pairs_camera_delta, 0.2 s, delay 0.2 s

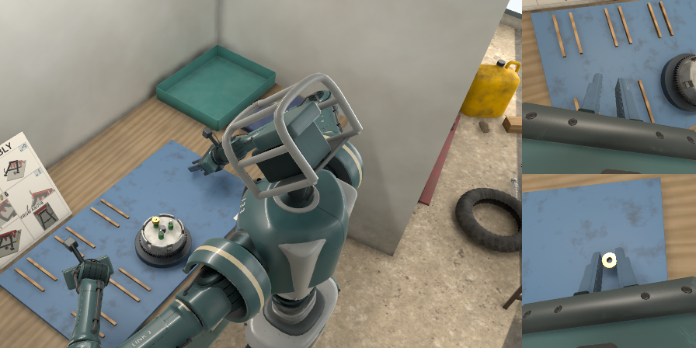R -228 -28 1866, -72 24 65, 38 -64 66, 20. L -459 248 1425, -39 9 92, 87 -30 39, 21. Base. Camera 2233, 9 -69 -72

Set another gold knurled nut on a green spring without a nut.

R: position x=-13 y=+31 z=-86 rotation rx=+0.6 ry=-4.9 rz=-5.1 grip=-6 | L: position x=+0 y=+0 z=+0 | base forward=+0 left=+0 turn_left=+0.0
